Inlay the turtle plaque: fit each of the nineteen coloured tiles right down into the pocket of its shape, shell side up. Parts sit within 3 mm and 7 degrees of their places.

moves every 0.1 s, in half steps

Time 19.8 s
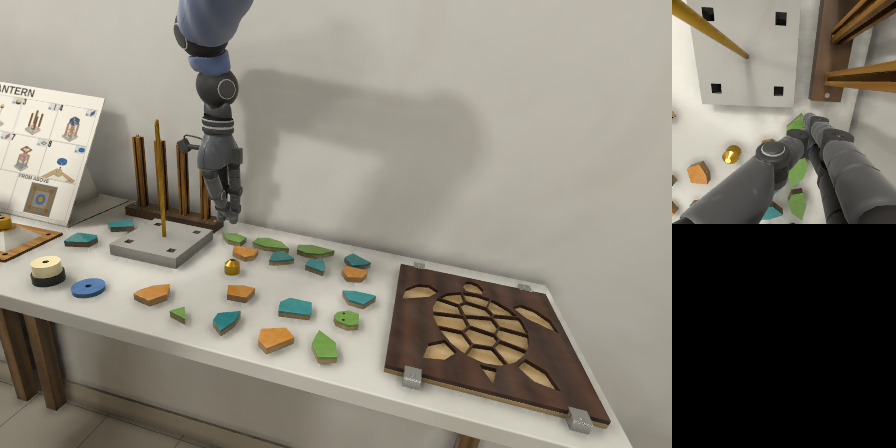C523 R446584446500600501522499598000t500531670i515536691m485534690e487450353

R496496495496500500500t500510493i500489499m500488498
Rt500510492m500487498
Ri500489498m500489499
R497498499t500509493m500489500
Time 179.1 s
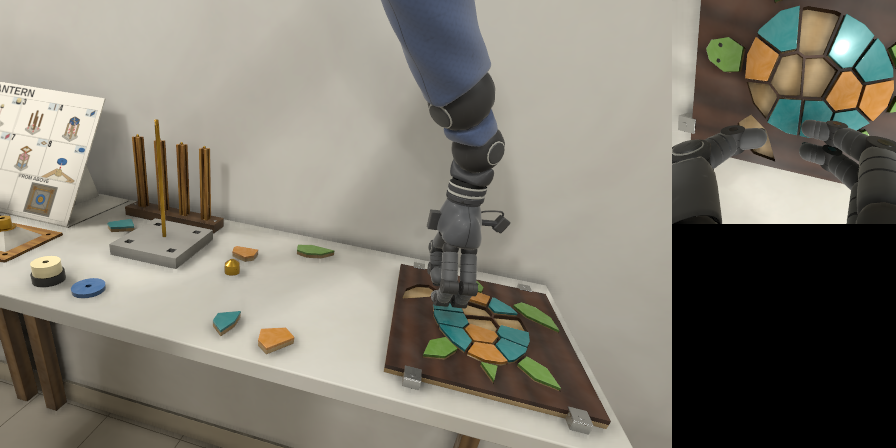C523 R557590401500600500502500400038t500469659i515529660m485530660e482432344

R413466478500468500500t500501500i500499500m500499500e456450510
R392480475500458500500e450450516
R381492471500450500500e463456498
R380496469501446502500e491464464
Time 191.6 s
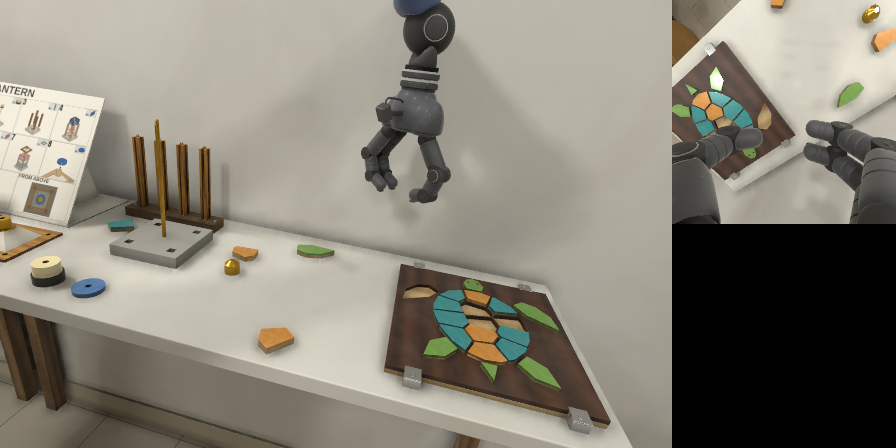C523 R532551417500600500439500579048t500464659i515534660m485535660e498437313

R374498535501490502500
R375498536501484502500
R374498539501478502500
R375498541501472502500
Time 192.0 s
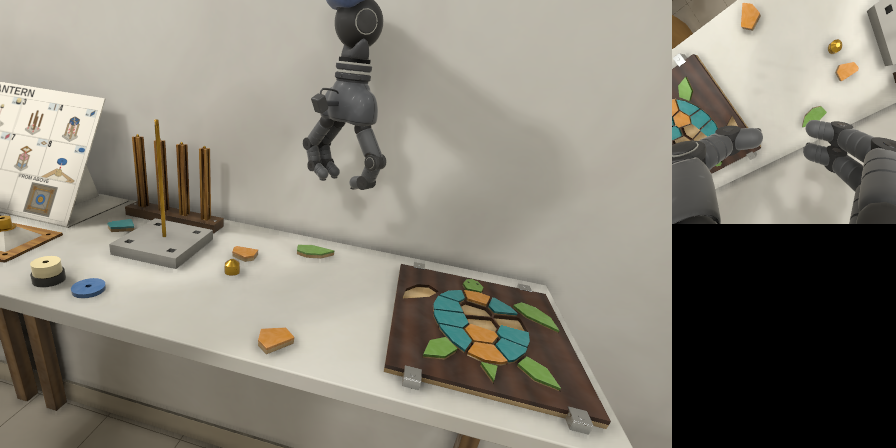C523 R505551426501600500429500570048t500464659i515534660m485535660e495434318

R375498541501470502500
R376498543501468502500
R377498544501466502500
R376498543501466502500e469494560
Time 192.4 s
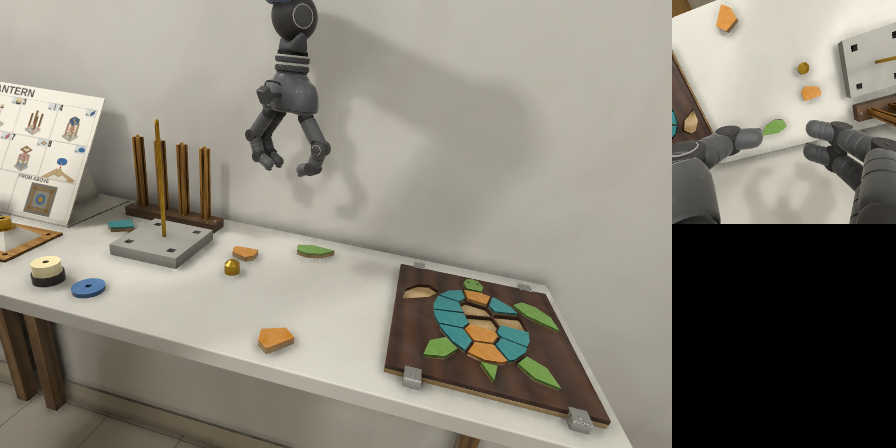C523 R479551435501600500414501551048t500464659i515534660m485535660e488428328

R376496543502464504500
R380496541502464504500
R378496537501462502500
R374496535501462502500
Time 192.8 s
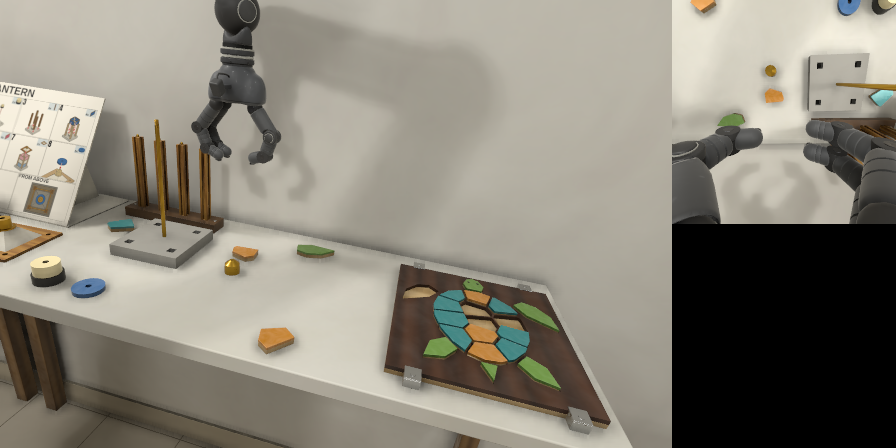C523 R456551443501600500404501529048t500464659i515534660m485535660e478424341

R374496533501462502500
R373498527501462502500
R372498520501462502500e467510556
R371498514501464502500e488538557
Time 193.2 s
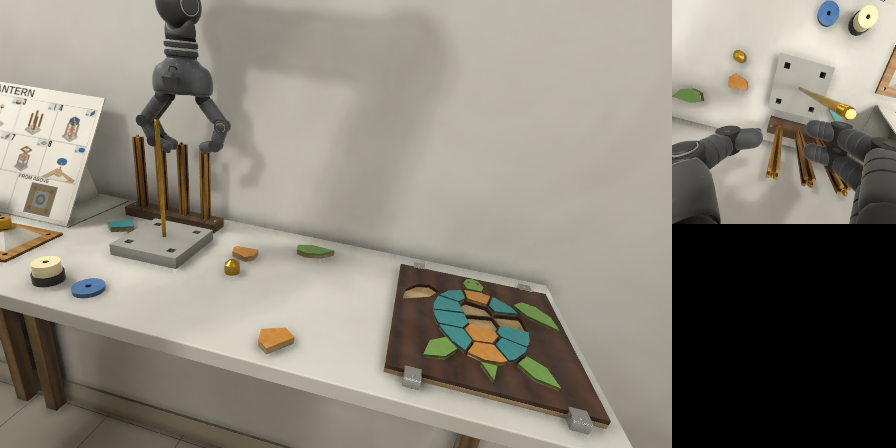C523 R426551449501600500400501498048t500464659i515534660m485535660e466420353

R375500512500464504500e486538558
R376514510500464504500e472530561
R378530506501466502500e473542567
R395560504501466502500e473554571
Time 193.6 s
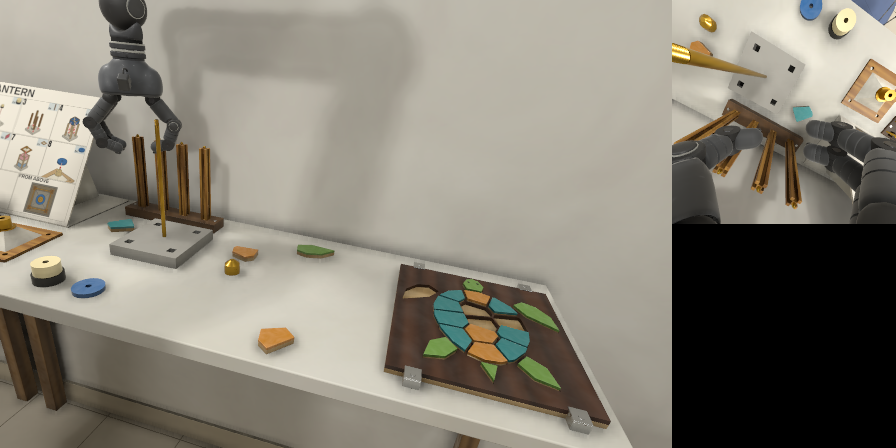C523 R403555451500600500403500476048t500464659i515534660m485535660e460427366

R418588505501468502500e469552569
R446606504501472502500e473552562
R465612501501474502500e481556556
R482600500501478502500e491554545
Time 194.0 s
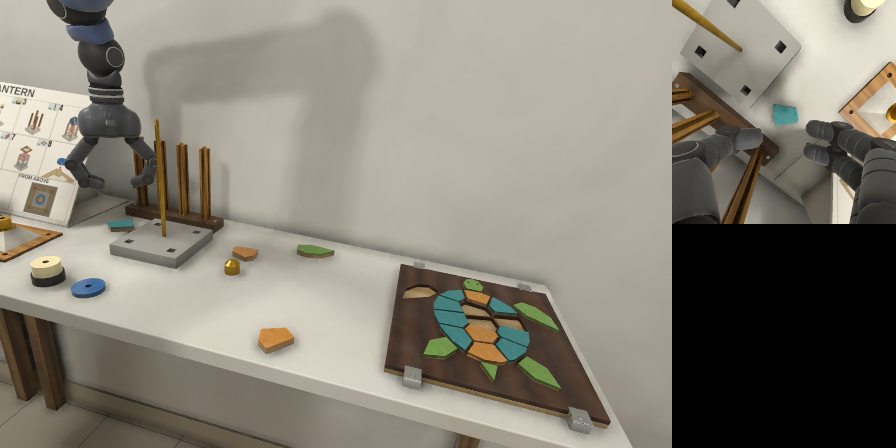C523 R390577453500600499411500455048t500464659i515534660m485535660e453437380

R491582500501484502500
R497558499503490501500
R499538498503492501500
R501516497
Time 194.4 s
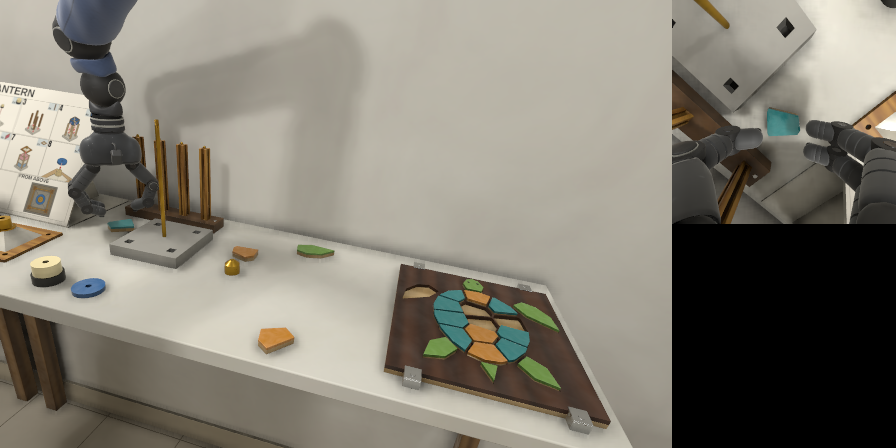C523 R388591453500600500416500446048t500464659i515534660m485535660e451444386

R499502498
R499496498
hold
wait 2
R500498500
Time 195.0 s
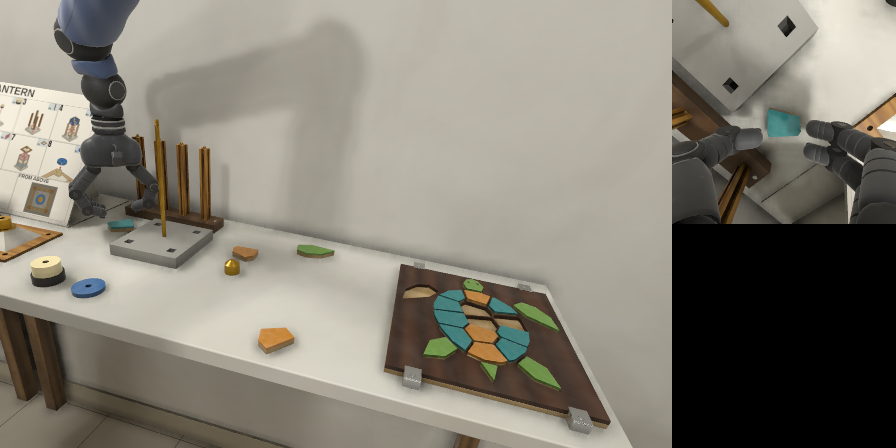C523 R389592453499600500416500446048t500464659i515534660m485535660e452444386

hold
hold
R497496499
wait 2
R499508498
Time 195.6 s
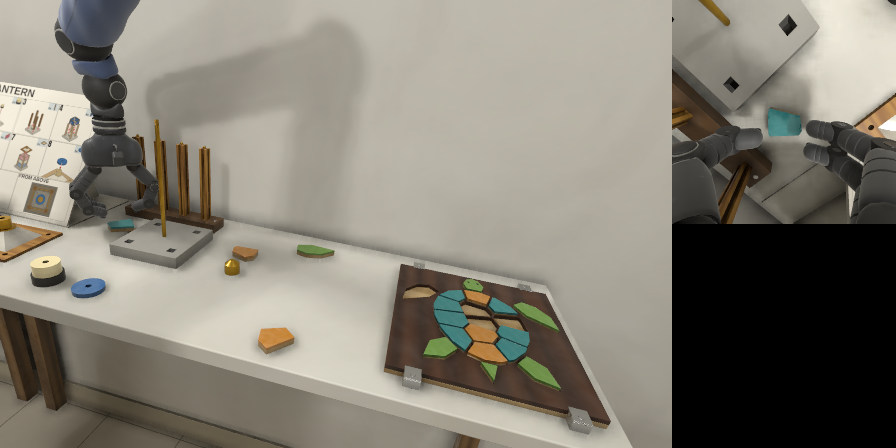C523 R389592453499600500416500447048t500464659i515534660m485535660e452444386

R499518498
R499522498
R498522496
R498516496
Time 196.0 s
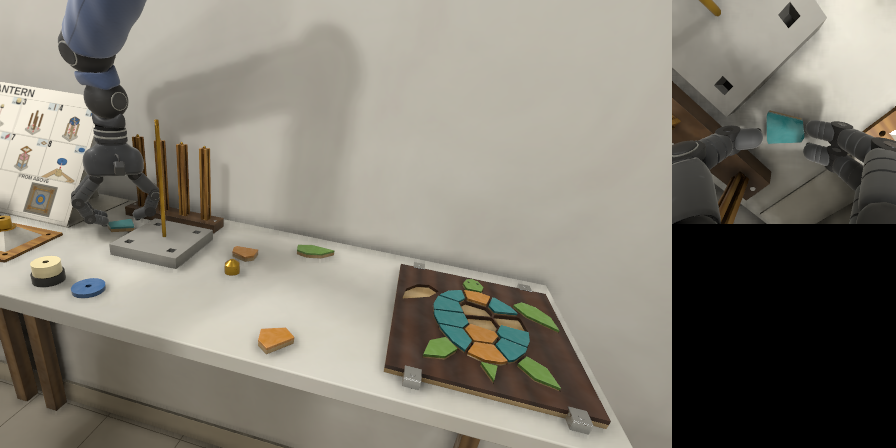C523 R389597453500600500415500447048t500464659i515534660m485535660e451447388

R496510497
hold
R499498498
hold
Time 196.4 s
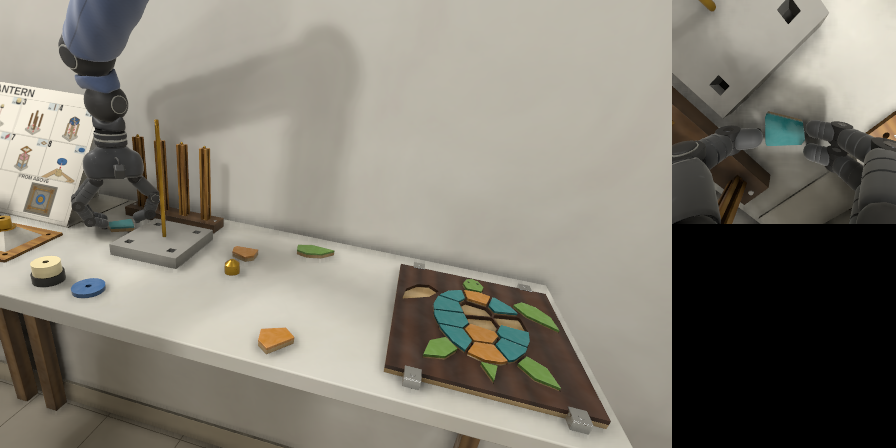C523 R389598453500600500415500447048t500464659i515534660m485535660e451448388

hold
Rt500504500i500496500m500495500
Rt500505500i500495500
Ri500495500m500495500
Rt500505500i500495500m500496500
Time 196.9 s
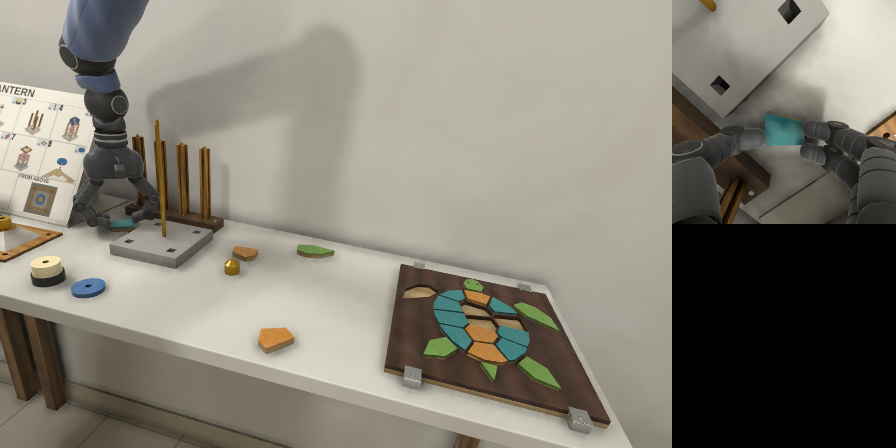C523 R389598453500600500415500447040t500468659i515530660m485531660e451448388

Rt500503500i500499500m500499500
Rt500504498i500499499m500498499
Ri500498499
Rt500504498m500497499
Ri500497499
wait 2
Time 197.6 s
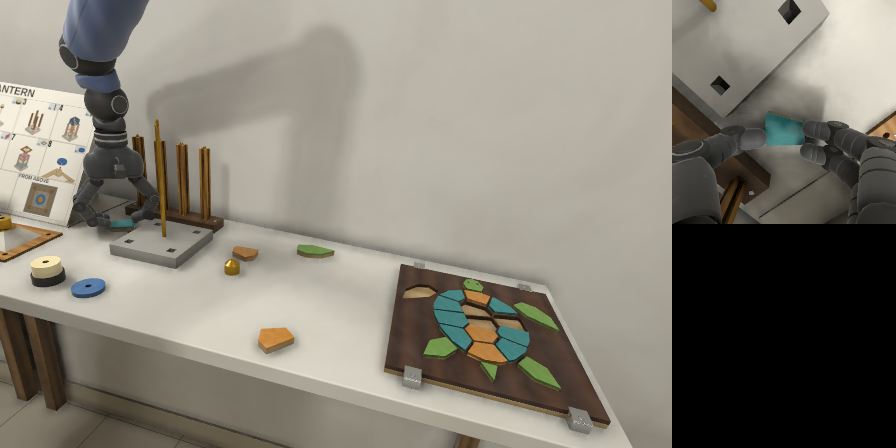C523 R389598453499600500415500447040t500468659i515530660m485531660e451448388

R498484496
R498466496
R499442498500502500500
R499420498500504500500
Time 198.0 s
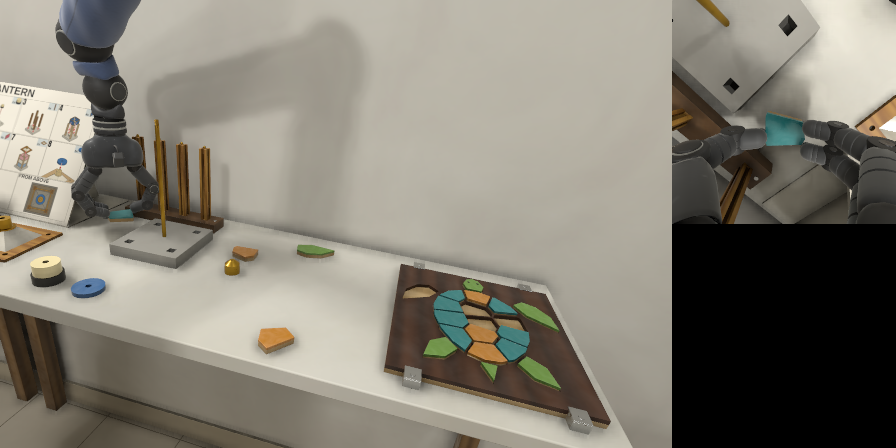C523 R389590453499600500415499447040t500468659i515530660m485531660e452444386

R504398498500506500500e514460464
R509382496500506500500e517454456
R517374494499506498500e515448453
R526372494499506498500
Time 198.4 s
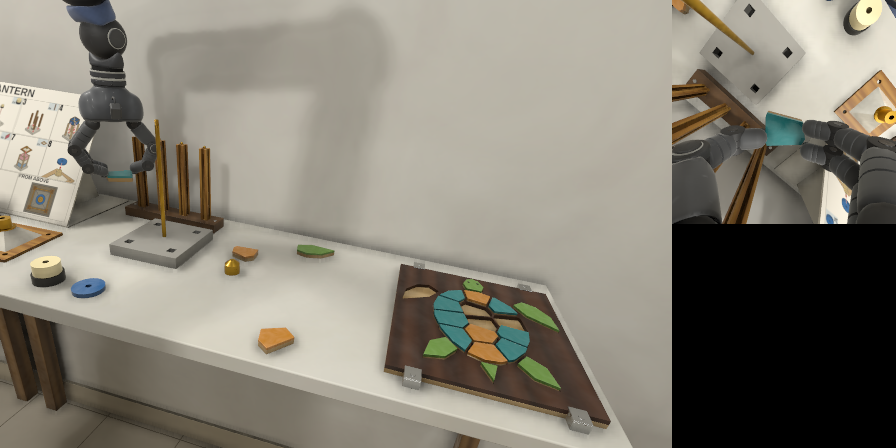C523 R391568453499600501413500450040t500468659i515530660m485531660e455433376

R537376493497508499500e526460447
R551382491497508499500e534472446
R568394489499508498500e535476445
R583406488499508498500
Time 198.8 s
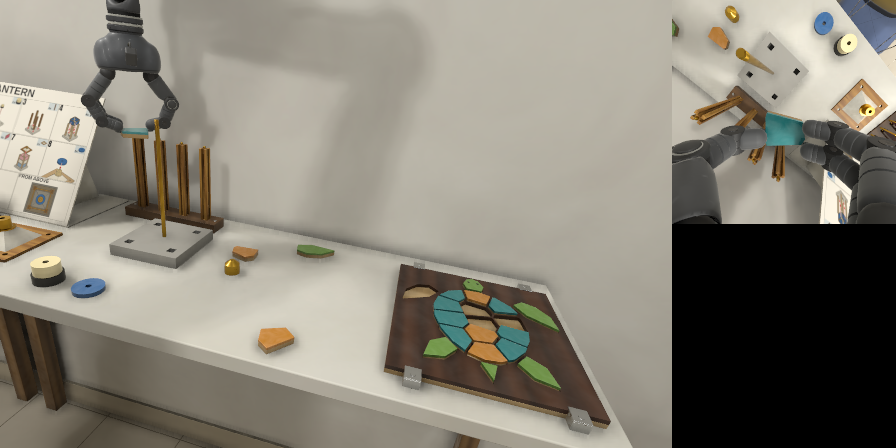C523 R405541451499600501410499456040t500468659i515530660m485531660e463425362

R599424485499510498500
R615446484499510498500
R623470482499508498500
R625486479499508498500
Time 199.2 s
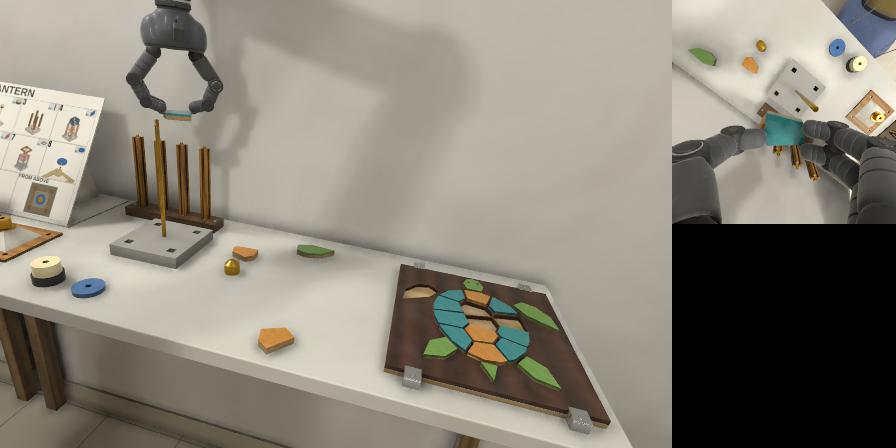C523 R429532447498600501408499462040t500468659i515530660m485531660e473423348

R627496473499510498500e528492448
R627498469498510496500e521486447
R624494466498510496500e522490449
R624496462499510498500e519490448
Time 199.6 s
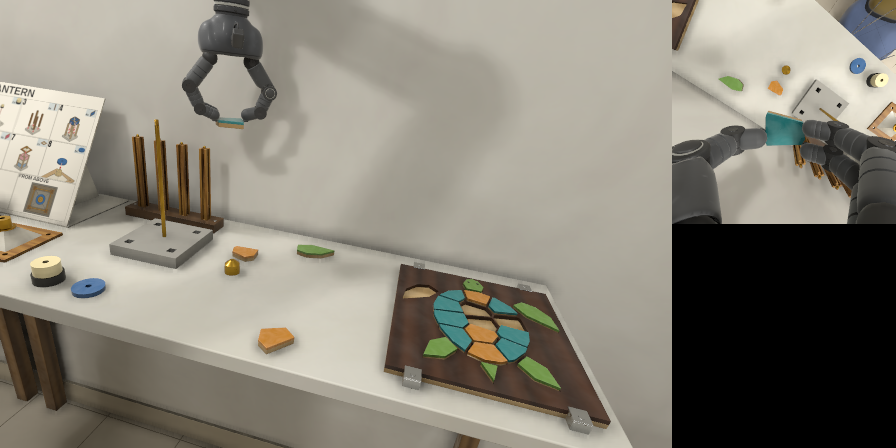C523 R456531441498600500405498469040t500468659i515530660m485531660e480422336

R624498457499510498500e524498448
R623498456501510497500e528508453
R624498453500510496500e516494455
R621496452498510496500e511492459
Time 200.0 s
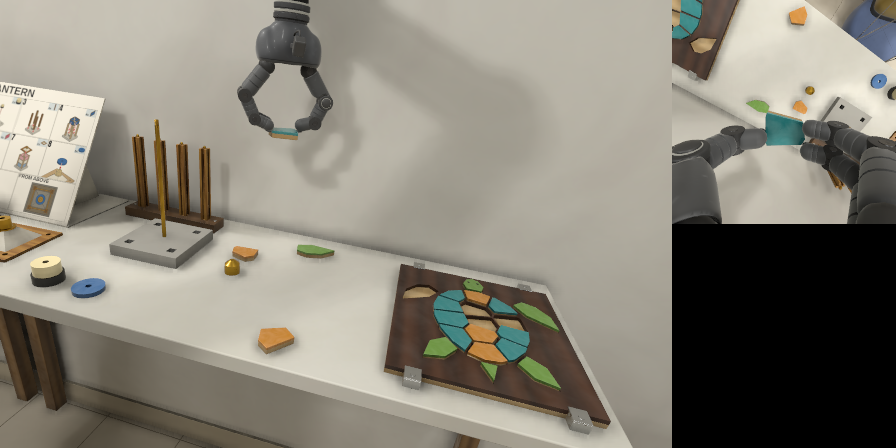C523 R483532432498600501403499476040t500468659i515530660m485531660e485421323

R618494449499510498500e519506462
R619496448499510498500
R621498447498510496500
R620498450498510496500e506502481
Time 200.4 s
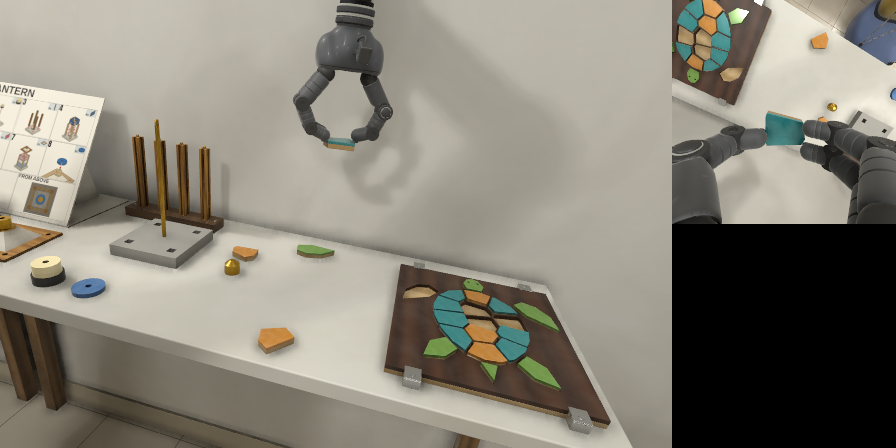C523 R509532422498600501402498483040t500468659i515530660m485531660e489423313

R619498451501510497500e495490489
R621494452500510496500
R621494452498510496500
R620496455499510498500
